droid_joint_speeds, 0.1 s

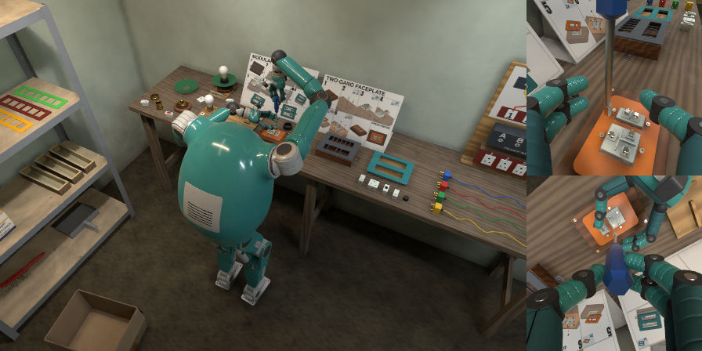R joints 114 28 -63 74 95 -102 10, 497 45 1061, 2 1 -100, 47 88 2, 15, tips 0 -16 146, 12 17 146, -12 15 146. L joints 33 36 -15 113 79 -52 54, 492 52 915, 37 -87 -33, -92 -39 -1, 50, tips 0 34 145, 12 -33 147, -12 -33 147. Torso joints 450. Base. Camera -874 -666 2171, 59 34 -73, 50 -87 0

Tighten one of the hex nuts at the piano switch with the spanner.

[0.07, 0.08, 0.05, 0.07, 0.00, -0.06, -2.07, 1.00, 0.000, 0.000, 0.000, 0.000, 0.000, 0.000, 0.000, 0.000, 0.000, 0.08, -0.01, -0.01, 0.07, -0.09, 0.00, 0.11, 0.60, 0.000, 0.000, 0.000, 0.000, 0.000, 0.000, 0.000, 0.000, 0.000, -0.020, 0.000, 0.000, 0.00]
